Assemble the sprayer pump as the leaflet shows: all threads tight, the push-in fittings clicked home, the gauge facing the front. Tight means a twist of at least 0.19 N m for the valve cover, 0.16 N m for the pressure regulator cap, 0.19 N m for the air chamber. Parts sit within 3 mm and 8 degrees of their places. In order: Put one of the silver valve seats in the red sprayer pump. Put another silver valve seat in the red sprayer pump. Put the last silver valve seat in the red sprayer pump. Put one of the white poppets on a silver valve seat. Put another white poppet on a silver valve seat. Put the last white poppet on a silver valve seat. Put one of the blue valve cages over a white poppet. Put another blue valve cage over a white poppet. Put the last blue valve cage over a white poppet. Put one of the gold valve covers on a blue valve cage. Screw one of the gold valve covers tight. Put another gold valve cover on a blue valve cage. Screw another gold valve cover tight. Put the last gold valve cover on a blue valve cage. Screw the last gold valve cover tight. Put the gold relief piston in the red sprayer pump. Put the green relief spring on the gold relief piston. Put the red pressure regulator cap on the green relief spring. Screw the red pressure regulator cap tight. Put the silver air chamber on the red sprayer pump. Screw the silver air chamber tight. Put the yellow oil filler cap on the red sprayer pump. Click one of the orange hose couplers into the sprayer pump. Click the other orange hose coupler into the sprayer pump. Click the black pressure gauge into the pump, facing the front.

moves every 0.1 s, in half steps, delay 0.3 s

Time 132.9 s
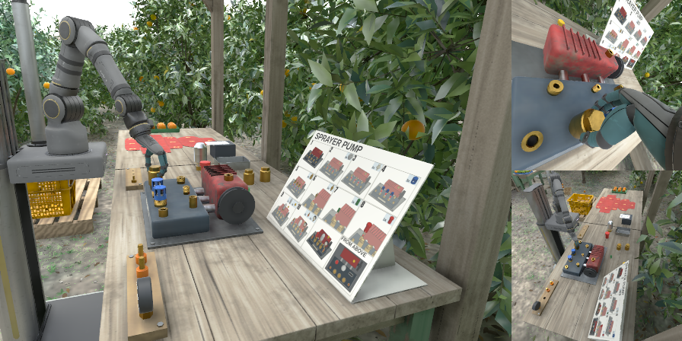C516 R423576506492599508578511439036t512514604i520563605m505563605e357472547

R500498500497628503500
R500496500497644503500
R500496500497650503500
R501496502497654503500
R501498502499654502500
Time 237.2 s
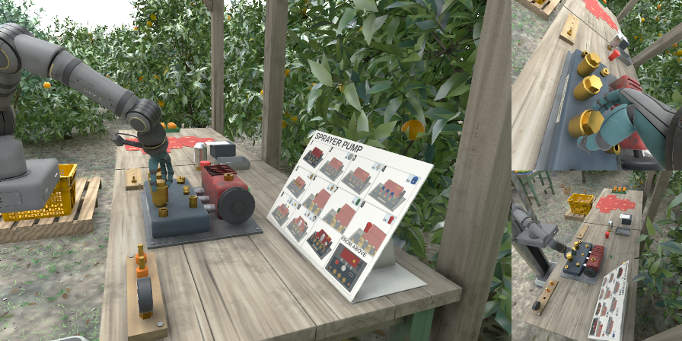C516 R437576472500599489500511599052t513507605i520572606m505572605e369495446

R497500497499344502500
R497500497498344501500
R498500499498352501500
R500498500499392502500
R501498502499438502500
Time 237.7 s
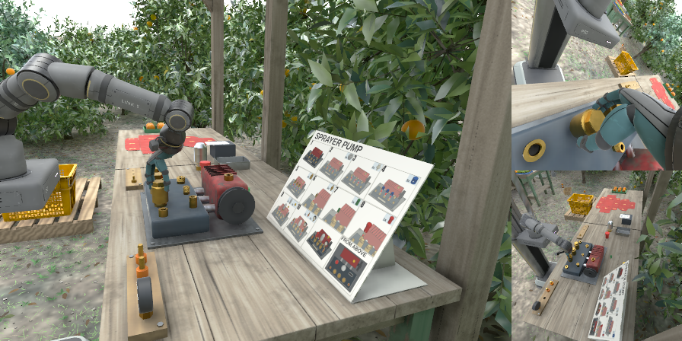C516 R436576471510599495413511547052t513507605i520572606m505572605e381508454

hold
hold
hold
hold
Rt500503500i500498500m500497500
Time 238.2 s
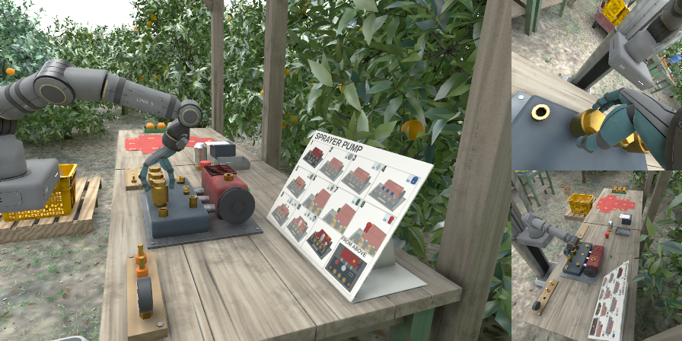C516 R436576471511599499401511502052t513507605i520572606m505572605e383509459

Rt500505500i500496500m500495500
Ri500496500m500495500
Rt500505500i500496500m500495500
Rt500504500i500495500m500495500
Rt500504500i500495500m500495500
Rt500499500i500495500m500499500
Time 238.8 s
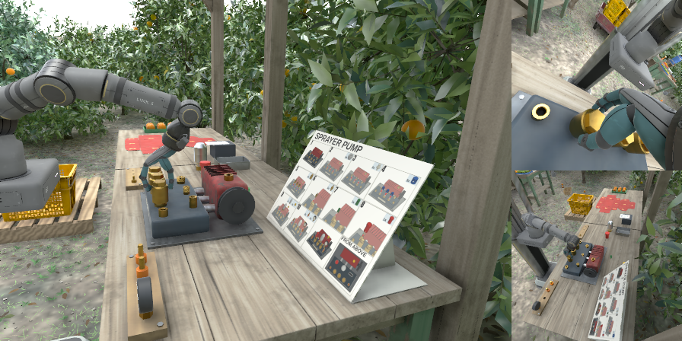C516 R436576471511599499401511502043t513512605i520568606m505567605e383509460

Rt500504499i500497499m500498499
Rt501515497i499493499m500493498
Rt501525495i499489498m500489497
R500498500500504500500t501519497i499491499m500491498
R498498501502530499500t501519496i499490498m500490497
R498498501502562499500
R499500502502598499500m499490498
R501498502502622499500
